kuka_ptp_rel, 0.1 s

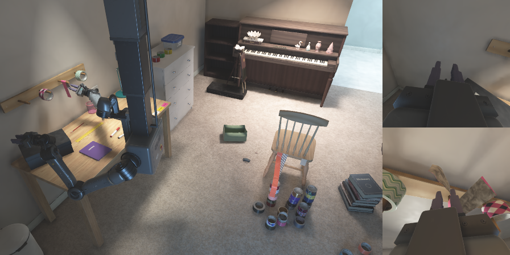R joints 110 -12 108 73 5 -51 34, 789 -510 1066, 98 -13 18, 20 82 -53, 21. L joints 60 16 -6 102 -34 -71 46, 701 246 1116, 100 1 -7, 1 -100 0, 28. Torso joints 200. Base. Camera -515 1270 2077, 13 -80 -59, -99 -16 0

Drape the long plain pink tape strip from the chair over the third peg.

R: GRIP(27.6)
